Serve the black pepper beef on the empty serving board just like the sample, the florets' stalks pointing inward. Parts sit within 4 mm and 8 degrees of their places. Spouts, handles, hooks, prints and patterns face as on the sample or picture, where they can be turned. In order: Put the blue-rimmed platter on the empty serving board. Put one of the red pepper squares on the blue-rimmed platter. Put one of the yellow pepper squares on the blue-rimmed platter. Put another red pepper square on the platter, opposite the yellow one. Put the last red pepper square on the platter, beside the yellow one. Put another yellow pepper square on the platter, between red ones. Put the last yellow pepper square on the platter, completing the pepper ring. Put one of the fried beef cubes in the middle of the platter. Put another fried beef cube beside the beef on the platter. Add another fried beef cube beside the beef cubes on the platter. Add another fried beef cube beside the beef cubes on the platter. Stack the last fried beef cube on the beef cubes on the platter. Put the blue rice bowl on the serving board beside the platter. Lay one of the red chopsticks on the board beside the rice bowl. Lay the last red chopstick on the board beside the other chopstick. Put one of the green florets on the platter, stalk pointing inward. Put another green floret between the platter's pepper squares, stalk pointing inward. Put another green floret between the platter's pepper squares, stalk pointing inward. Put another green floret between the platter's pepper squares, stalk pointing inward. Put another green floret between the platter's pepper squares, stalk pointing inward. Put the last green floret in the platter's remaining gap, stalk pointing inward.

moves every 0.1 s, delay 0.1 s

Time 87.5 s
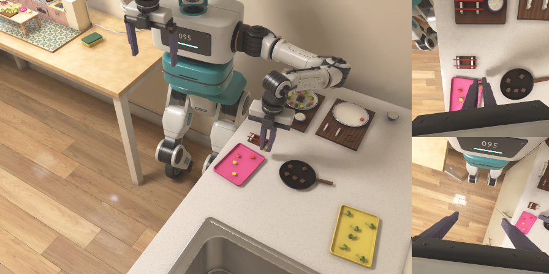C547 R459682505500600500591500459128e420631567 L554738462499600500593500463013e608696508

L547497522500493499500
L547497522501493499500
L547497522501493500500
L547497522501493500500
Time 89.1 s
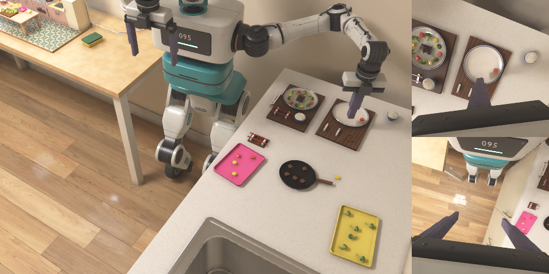C547 R460682505500600500591500459128e420631567 L626736494500600500600500494000e621683568

L498500494500500500525
L496500488
L491501478500501500500
L487501468500502500500
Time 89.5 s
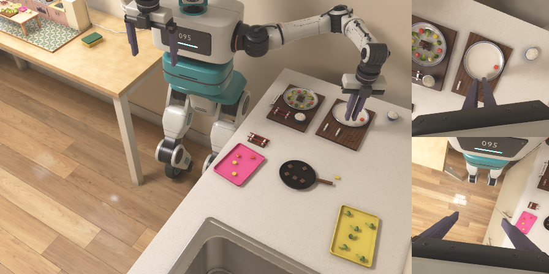C547 R460682505500600500591500459128e420631567 L624736489499600500600501493025e622683563

L484500459500502500500
L483500454500502500500
L482500451500502499500
L481500451500502499500
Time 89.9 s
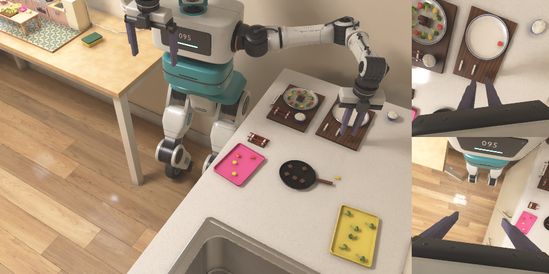C547 R460682505500600500591500459128e420631567 L617736469500600501599500490025e622686542

L481500451499502500500
L482500451499502500500
L483502455499502499500
L484505460499502499500
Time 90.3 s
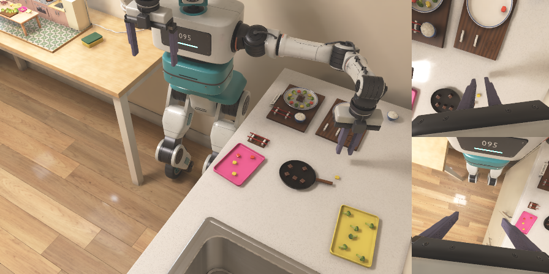C547 R460682505500600500591500459128e420631567 L608737449499600501599501487025e615697518

L488508469
L492512477
L497513486
L499511493
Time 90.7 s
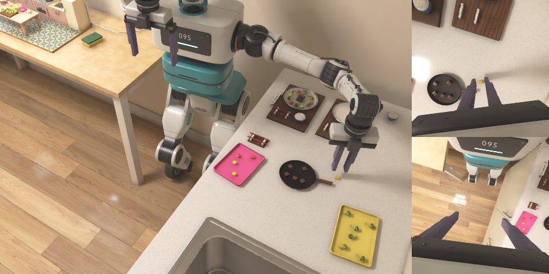C547 R459682505500600500591500459128e420631567 L604741438500600500599500486025e608702508

L500507498500501500500
hold
hold
hold
L499503501500500500497
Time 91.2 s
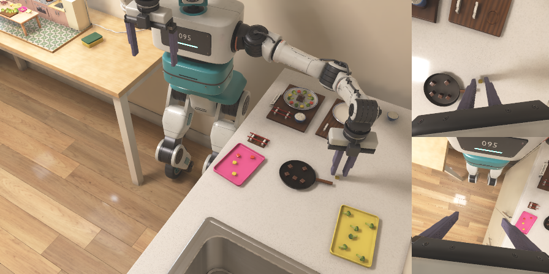C547 R459682505500600500591500459128e420631567 L604743437500600500599500485025e608702508

L499507501500500500496
L500509501
L500508501
L500506500499499500500
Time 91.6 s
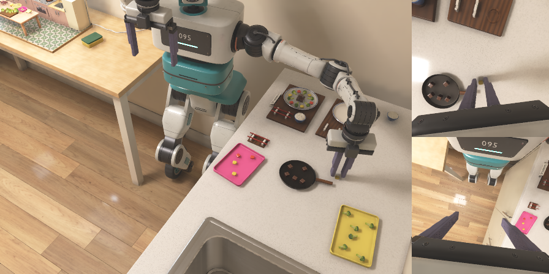C547 R460682505500600500591500459128e420631567 L604746438500600500599500485021e609702509

L500503500
L500501500500500500500
hold
hold
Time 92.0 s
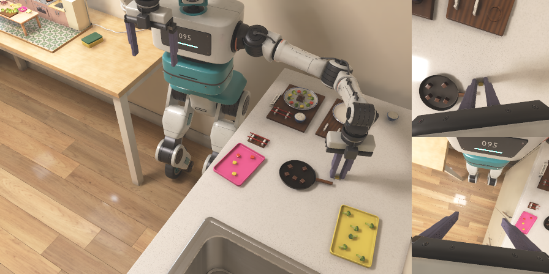C547 R460682505500600500591500459128e420631567 L604747438500600500599500486021e610702510

L500500500500500500497
hold
hold
L500500500500500500497
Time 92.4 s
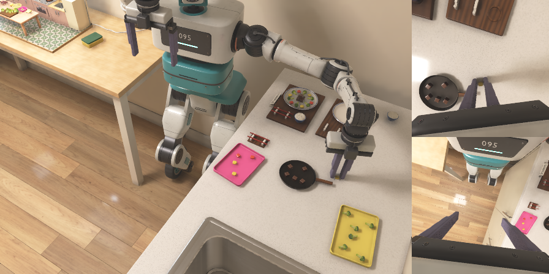C547 R460682505500600500591500459128e420631567 L604747438500600500599500486018e610702510

hold
L500500500500500500497
hold
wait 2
L500495501
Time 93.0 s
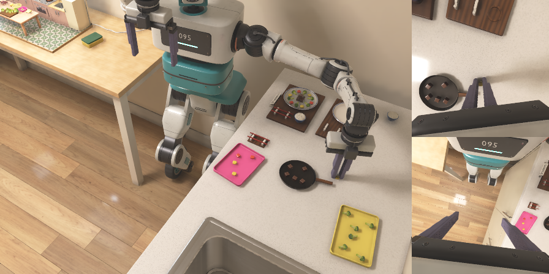C547 R460682505500600500591500459128e420631567 L604747438500600500599500486013e610702510

L502491504
L506489514
L511488525500499500500
L516488535500498500500
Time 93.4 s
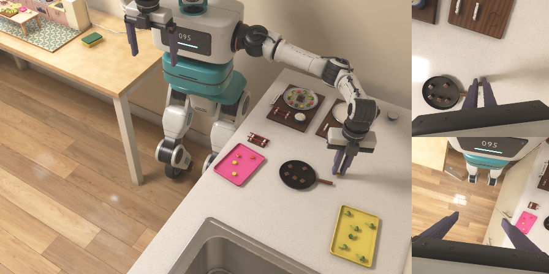C547 R459682505500600500591500459128e420631567 L606744442500600500599500486013e613699515

L518489541e521475545
L519490544500498500500e516473547
L520492545500497501500e512475548
L520493545501497501500
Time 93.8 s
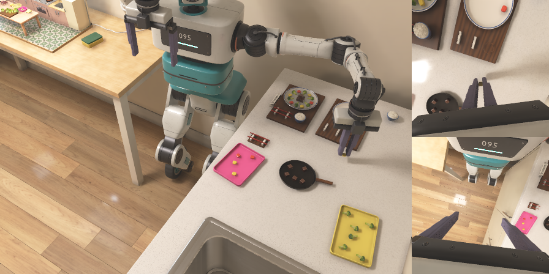C547 R460682505500600500591500459128e420631567 L614739460501600499599499489013e621687536

L520493544501498501500
L520494544501498500500
L519495544500498500500
L518497541500498500500
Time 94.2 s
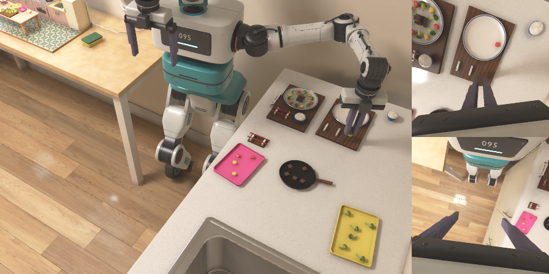C547 R460682505500600500591500459128e420631567 L623736480500600499600500493013e622680557

L516499535501498500500
L513503527
L509507520
L505510511
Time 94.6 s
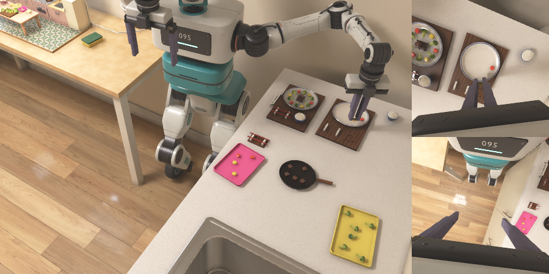C547 R459682505500600500591500459128e420631567 L630737494500600499600500495013e620679569

L501510503
L500506499
L500502500
hold
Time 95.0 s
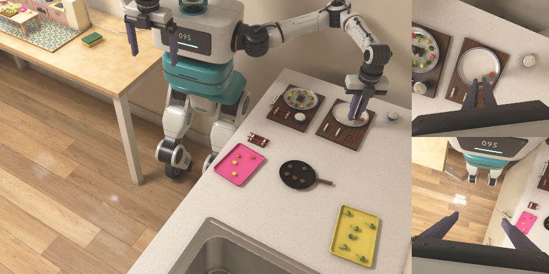C547 R460682505500600500591500459128e420631567 L630740496500600500600500495013e620680570

hold
L501503499
L501507499
L501508500
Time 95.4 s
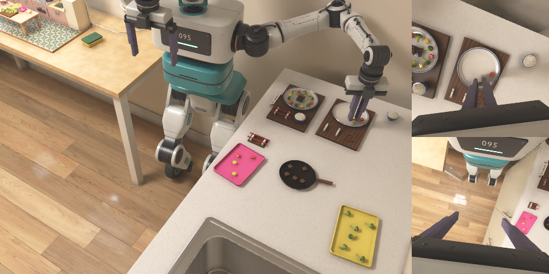C547 R460682505500600500591500459128e420631567 L631742496500600500600500495013e620680570

L500507500
L500505500
L500503500500500500504
L500502500
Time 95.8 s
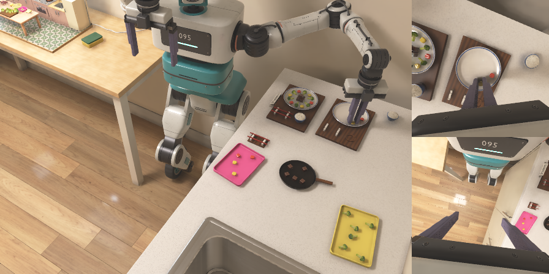C547 R460682505500600500591500459128e420631567 L631744496500600500600500495013e620680570

hold
hold
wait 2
L500499500
L500494500
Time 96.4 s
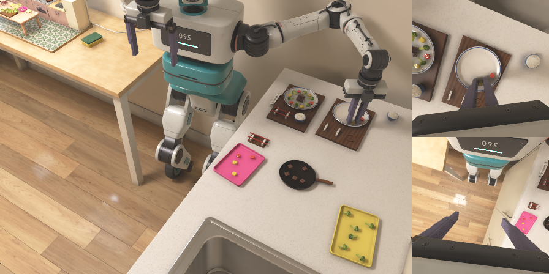C547 R460682505500600500591500459128e420631567 L631744496500600500600500495017e620680570

L498489499500500500508
L488486495e501501495
L476486490
L464489485
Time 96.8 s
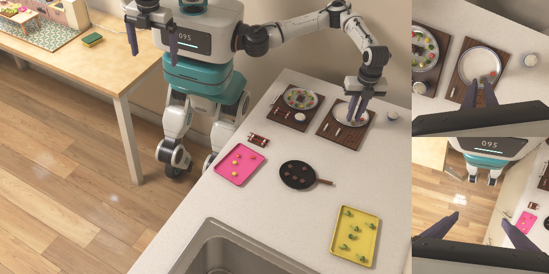C547 R460682505500600500591500459128e420631567 L627739494500600500600500495025e621680568

L456492482500501500500
L452495480500502501500
L452496480500503501500
L452497480
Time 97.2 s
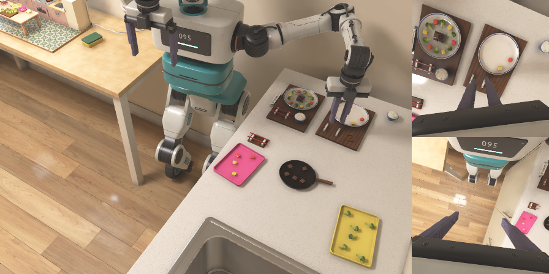C547 R460682505500600500591500459128e421631567 L608736486500600500600500493025e622680557

L452497480500502501500
L452498480500503501500
L452499479500504500500
L452499479500503500500
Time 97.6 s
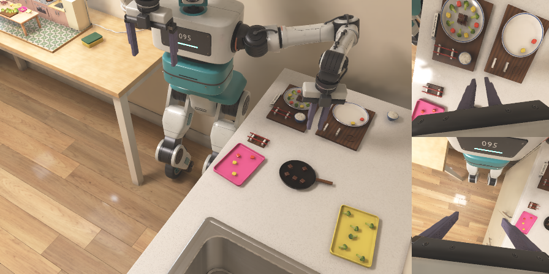C547 R460682505500600500591500459128e421631567 L586735478501600500599499489025e621685539

L453499480500503501500
L456500481500503501500
L459501482500502501500e478530450
Re499499500 L459501482500502501500e475517457
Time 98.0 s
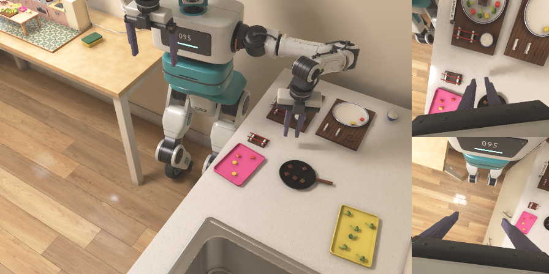C547 R460682505500600500591500459128e420631567 L566734469500600500599500484025e613698515

L458502482499502500500e474506461
L457502481499502500500e471502463
L459504482500502500500e472501468
L466507484e478499477
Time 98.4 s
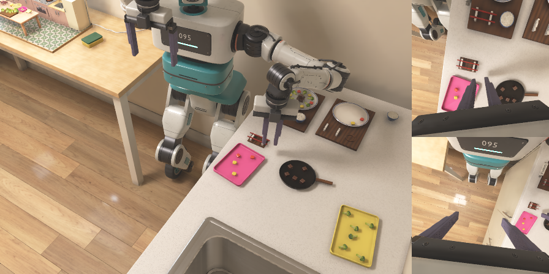C547 R459682505500600500591500459128e420631567 L547735461500600500598500481025e600700499

L476511486499501501500e487496487
L485513490e492497493
L493513493e498499498
L498510496e501499501
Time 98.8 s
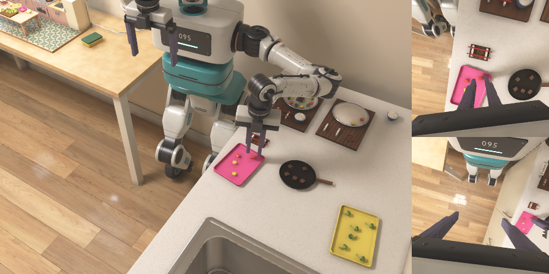C547 R460682505500600500591500459128e420631567 L538740456500600500598500480025e596699495

hold
hold
hold
L501504499500499500497
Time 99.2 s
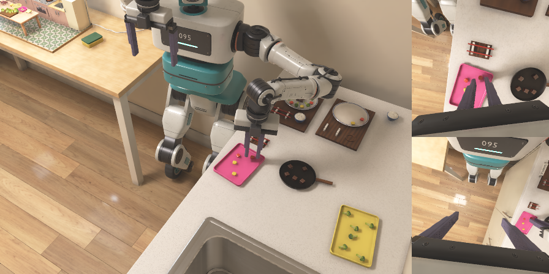C547 R460682505500600500591500459128e420631567 L537742455500600500598500480025e596699495

L502508499500499500496
L501509499500499500500
L500508500
L500507500
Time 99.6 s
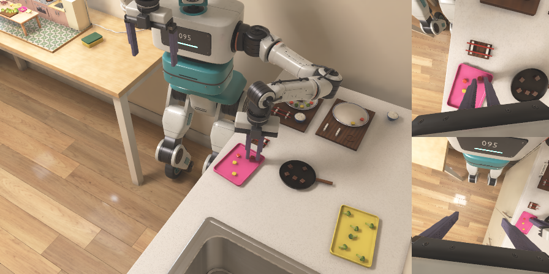C547 R460682505500600500591500459128e420631567 L538745455500600500598500482021e597700496

L500504500
L500502500
hold
L500500500500500500497
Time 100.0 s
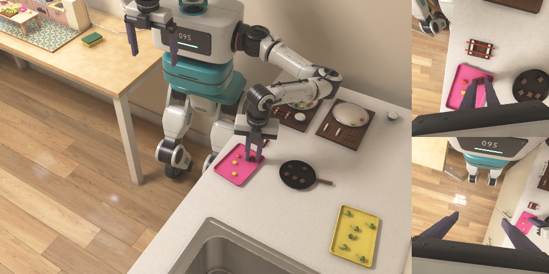C547 R460682505500600500591500459128e420631567 L538747455500600500598500482021e597700496

L500500500500500500496
hold
hold
hold
L500500500500500500497
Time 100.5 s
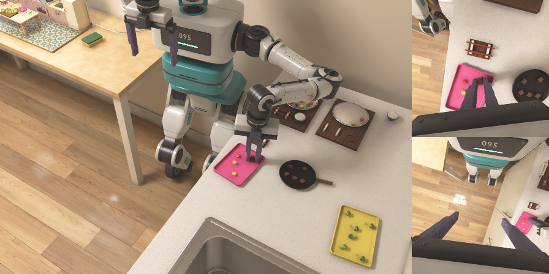C547 R460682505500600500591500459128e420631567 L538747455500600500598500482017e597701496

hold
L500500500500500500497
hold
L500499500
L500494500
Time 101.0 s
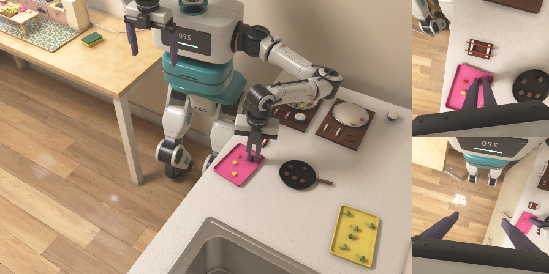C547 R460682505500600500591500459128e420631567 L538747455500600500598500482013e597700496

L502489501
L511487507
L523488514
L533490521501499500500
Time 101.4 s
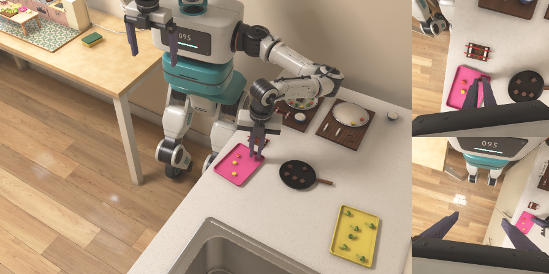C547 R459682505500600500591500459128e420631567 L543741458500600499598500482013e601699499

L539491526
L542493527500499500500
L543494527500498500500
L543494527
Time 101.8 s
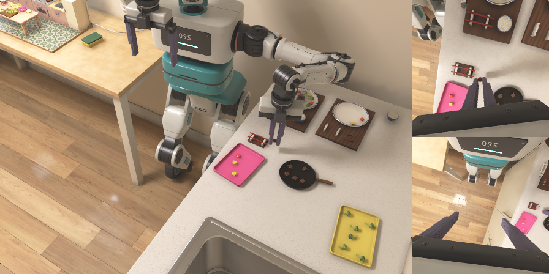C547 R460682505500600500591500459128e420631567 L561738469500600499599500484013e614696517

L542495527501498499500
L542496527501497499500e517496547
L542497528501498500500e513495550
L543497528501498500500e509487554
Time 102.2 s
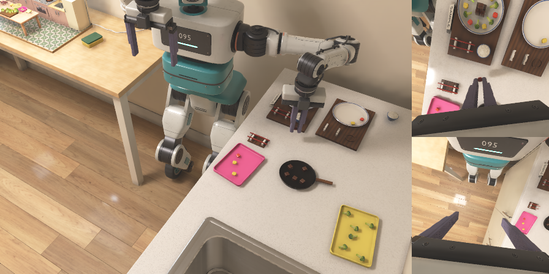C547 R460682505500600500591500459128e420631567 L580736481500600500599500487013e622694539

L542497527500498500500e503478555
L542497527500498499500e497471555
L543497527500497499500e493475551
L543497527
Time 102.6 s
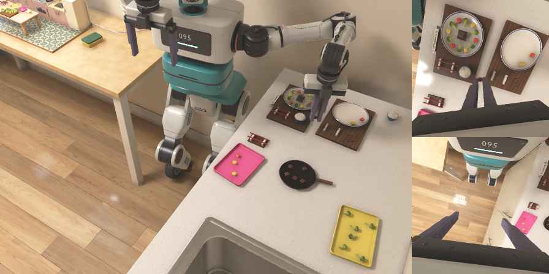C547 R459682505500600500591500459128e420631567 L599735493500600500600500491013e622683563

L543499527500498500500
L543500527
L542500527501498499500
L538501525
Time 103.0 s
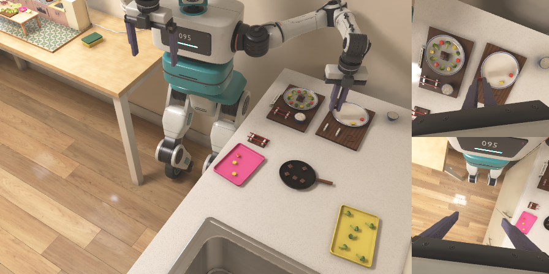C547 R460682505500600500591500459128e420631567 L618735505500600500600500493013e619683579

L534503521500499499500
L528506517
L520508513
L510510506
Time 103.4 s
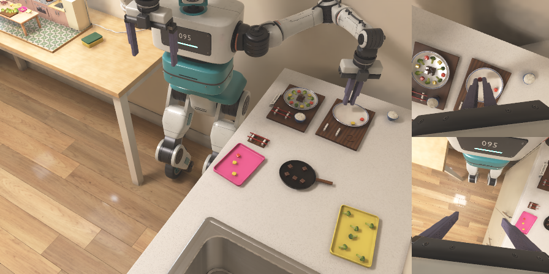C547 R460682505500600500591500459128e420631567 L631737513500600500600500494013e616684586

L503511501
L500507500
L500502500500499500500
hold
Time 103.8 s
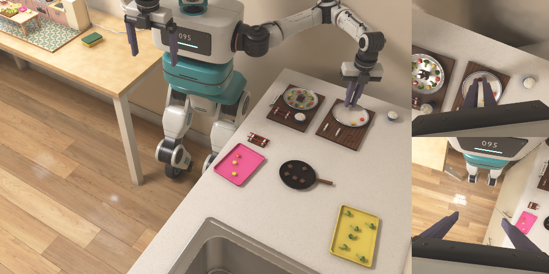C547 R460682505500600500591500459128e420631567 L632740513500600500600500495013e616685586

hold
L500503500e501504499
L500507500
L500508500
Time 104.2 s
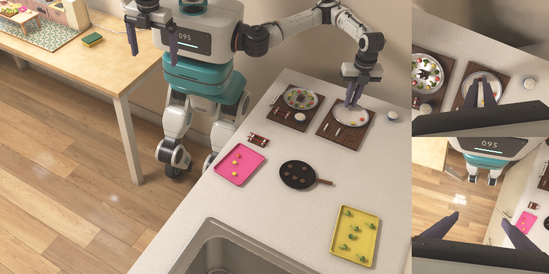C547 R460682505500600500591500459128e420631567 L632742513500600500600500495013e616687586

L499507500
L499505500
L500503500501500500504
hold
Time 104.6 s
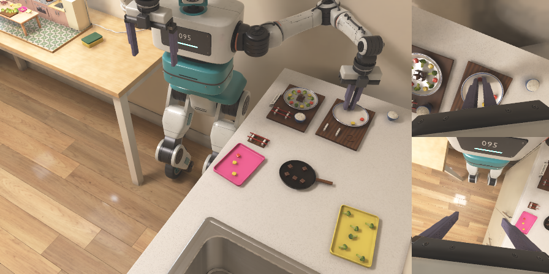C547 R460682505500600500591500459128e420631567 L632744513500600500600500495013e616687586

L500501500
hold
L500499500
L500494500
L498488499500501500508
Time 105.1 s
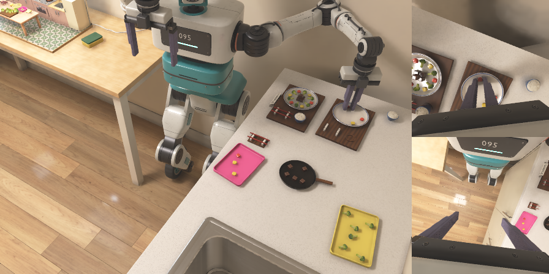C547 R460682505500600500591500459128e420631567 L632744513500600501600500495017e616687586

L488486493
L475487487500502500500
L464490481500505500500
L457493477500508500500
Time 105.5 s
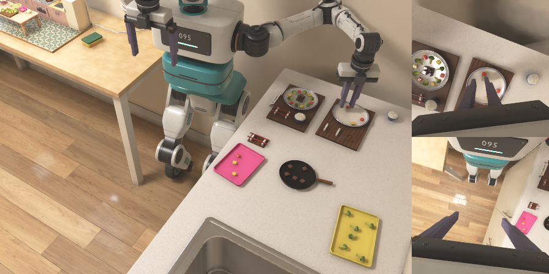C547 R460682505500600500591500459128e420631567 L624738509500600500600500492025e618684582

L454495475500510500500e509499473
L453496475500511501500e509499469
L454497475500513501500e506490467
L454498475500515501500e505490463
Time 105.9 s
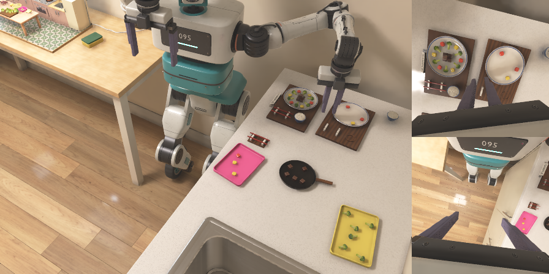C547 R460682505500600500591500459128e420631567 L603736499501600501597499476025e621682568

L453498475500516501500e505499456
L453498474499517501500e504508451
L454499475499517501500
L454500475500517501500
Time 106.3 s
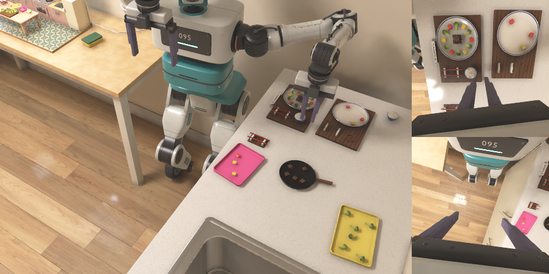C547 R460682505500600500591500459128e420631567 L583735488501600500588500453025e622684546

L453500475500517501500
L453500475500516500500
L455500476500515500500
Re500500501 L456501476500514501500e471526444
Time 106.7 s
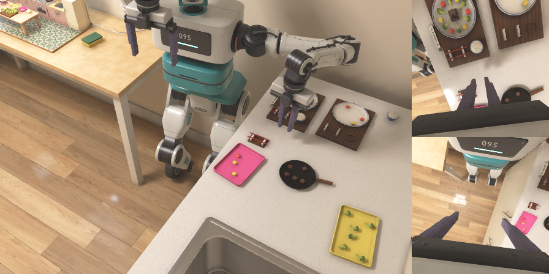C547 R460682505500600500591500459128e420631567 L562735477501600501574500432025e614697517

L456502476499513501500e469513453
L455502476499513500500e466504457
L456504477500511500500e468500464
L460504479500509501500e472494472
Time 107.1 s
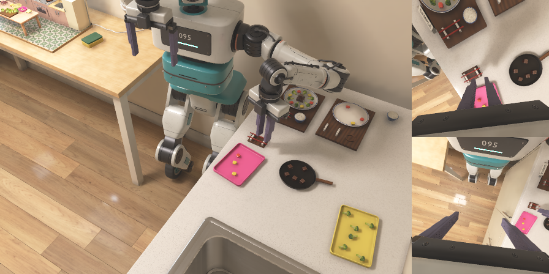C547 R460682505500600500591500459128e420631567 L542735467501600501559500419025e599700498

L468508483499506501500e479492481
L477512488499503500500e487494488
L486513493e494498494
L493512496499501501500e499499498
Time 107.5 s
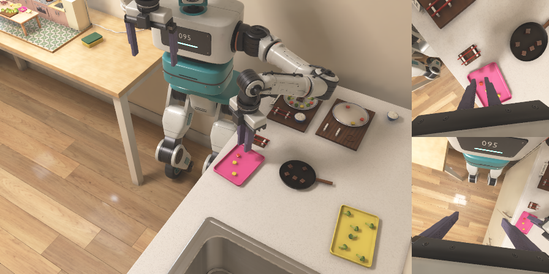C547 R459682505500600500591500459128e421631567 L529739460501600501552500415025e592698491

L497508499e502500501
Le502500501
L500500500
hold
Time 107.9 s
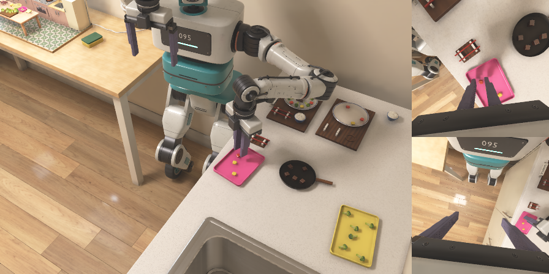C547 R460682505500600500591500459128e421631567 L528742460500600500551500414025e592698492

L500500500500500500497
L500503500500501500496
L499507500500502500500
L500508500
L500508500
